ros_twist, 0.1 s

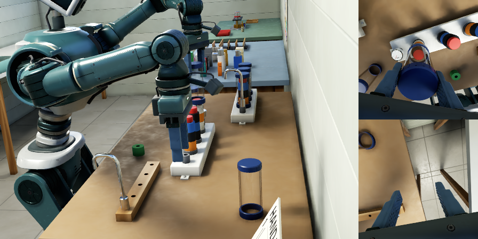R 503 -538 237, 2 0 -100, 1 -100 0, 58. L 430 135 258, -1 1 -100, -51 -86 0, 55. Base. Camera 694 -1429 588, -20 93 -30, 98 18 -8

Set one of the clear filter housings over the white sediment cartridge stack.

right_twist: {linear: {x: 0.000, y: 0.000, z: 0.000}, angular: {x: 0.00, y: 0.00, z: 0.00}}
right_gripper: {position: 0.058}
left_twist: {linear: {x: -0.004, y: -0.008, z: -0.183}, angular: {x: 0.00, y: 0.00, z: 0.00}}
left_gripper: {position: 0.047}
cmd_vel: {linear: {x: 0.000, y: 0.000}, angular: {z: 0.00}}
